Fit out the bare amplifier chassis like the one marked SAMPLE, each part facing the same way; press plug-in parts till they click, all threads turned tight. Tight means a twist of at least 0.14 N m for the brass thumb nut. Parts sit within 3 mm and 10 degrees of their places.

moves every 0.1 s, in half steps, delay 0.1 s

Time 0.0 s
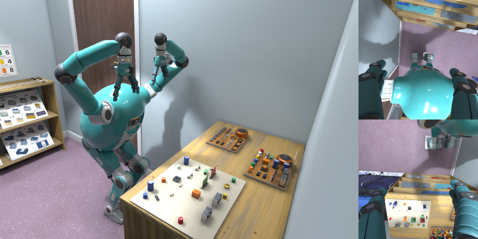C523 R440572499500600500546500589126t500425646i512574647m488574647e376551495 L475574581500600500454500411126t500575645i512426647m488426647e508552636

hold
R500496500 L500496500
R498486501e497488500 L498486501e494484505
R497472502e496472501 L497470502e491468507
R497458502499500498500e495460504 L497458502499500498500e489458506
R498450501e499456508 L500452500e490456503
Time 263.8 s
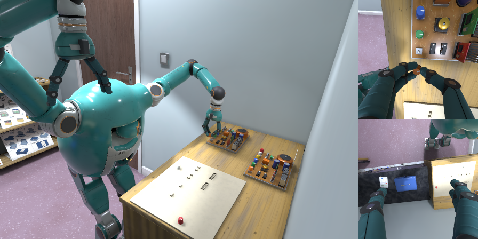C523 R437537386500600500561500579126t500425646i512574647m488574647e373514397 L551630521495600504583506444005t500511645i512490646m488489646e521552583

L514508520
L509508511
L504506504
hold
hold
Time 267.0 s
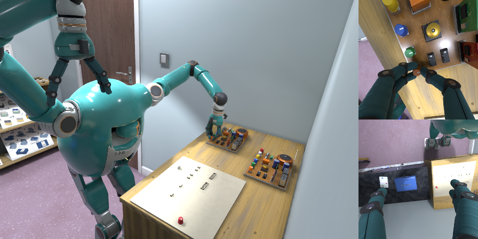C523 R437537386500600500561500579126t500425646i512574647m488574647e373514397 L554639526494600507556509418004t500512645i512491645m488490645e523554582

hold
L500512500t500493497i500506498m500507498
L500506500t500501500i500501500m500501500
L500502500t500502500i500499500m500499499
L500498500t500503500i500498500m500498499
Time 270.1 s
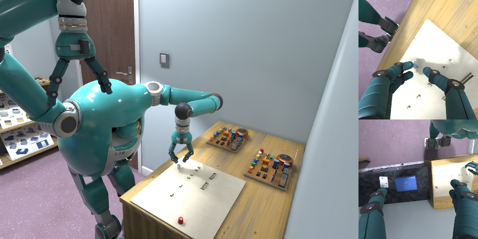C523 R437537386500600500561500579126t500425646i512574647m488574647e373514397 L508635462500600501600500496019t500519645i512482646m488482647e550585522

L500502500
hold
L500500500500498500500
hold
hold
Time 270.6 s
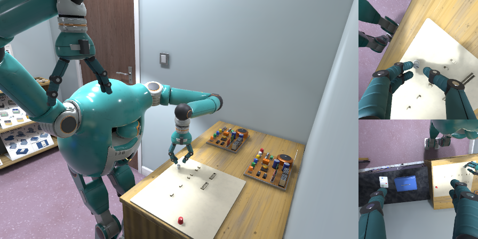C523 R437537386500600500561500579126t500425646i512574647m488574647e373514397 L508636461500600501600500496019t500519645i512482646m488482647e550586522

L498510500500506500500
L498518500500512500500
L498522500500512502500
L498524500500510502500
L500520500500506500500
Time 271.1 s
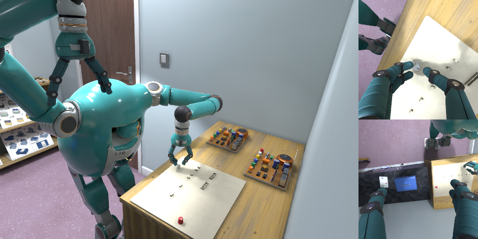C523 R437537386500600500561500579126t500425646i512574647m488574647e373514397 L507639461500600501600500490019t500519645i512482646m488482647e550587522

L500514500
L500508500
L500506500t500496500i500503500m500504500
Lt500495500i500504500m500505500
Lt500495500m500505500
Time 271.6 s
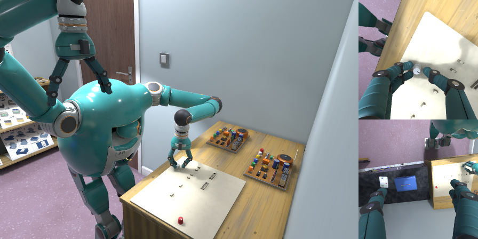C523 R437537386500600500561500579126t500425646i512574647m488574647e373514397 L507642461500600501599500488019t500518645i512482646m488483647e549590522

Lt500495500i500504500m500505500
Lt500495500i500504500m500505500
Lt500499500m500501500
Lt500501500i500504501
Lt500495498i500501499m500504498
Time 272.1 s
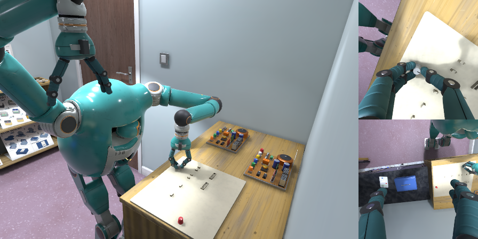C523 R437537386500600500561500579126t500425646i512574647m488574647e373514397 L507642461500600501599500488008t500513646i512487646m488488647e549590522

Lt500488495i500506497m500510496
Lt500485494i500507496m500511496
Li500508497
Lt500488495
Lt500489495m500511496
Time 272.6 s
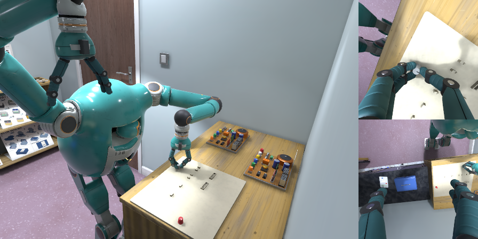C523 R437537386500600500561500579126t500425646i512574647m488574647e373514397 L507642461500600501599500488005t500511645i512488646m488488647e549590522

hold
hold
L502488502
L503474506
L514458520
L528448537
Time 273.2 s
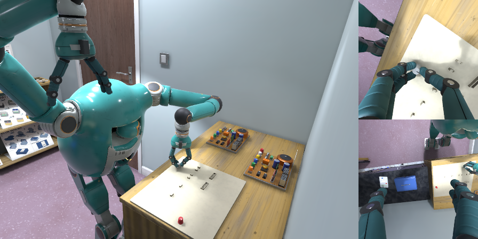C523 R437537386500600500561500579126t500425646i512574647m488574647e373514397 L507640462500600501599500488005t500510645i512488646m488488647e550588523

L547456564500498502500
L562470588
L571484601
L573494603502498502500e451438643
L575500603
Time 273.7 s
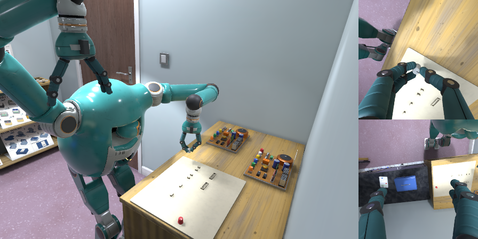C523 R437537386500600500561500579126t500425646i512574647m488574647e373514397 L521630481499600500599501489005t500510645i512488646m488488647e547577550

L575500603
L573498603502498500500
L573498603
L575498603500500502500
L575498603500500502500
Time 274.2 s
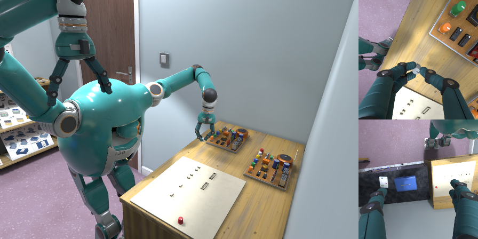C523 R437537386500600500561500579126t500425646i512574647m488574647e373514397 L539630506497600501600503491005t500510645i512488646m488488647e527557579

L573498603502498500500e449462524
L573500603502498500500
L573500603i500509496
L571500601502500502500
L564500592t500488494i500510496m500512495
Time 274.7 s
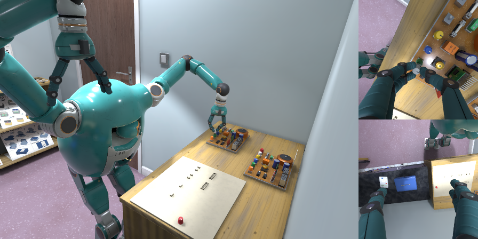C523 R437537386500600500561500579126t500425646i512574647m488574647e373514397 L561629537495600501600505492005t500510645i512488646m488489647e514546586

L557502579502498500500t500487494m500513495
L545504564t500485493i500511495m500514494
L535508548i500512495m500515494
L522508533
L514510520t500487494i500510496m500512495
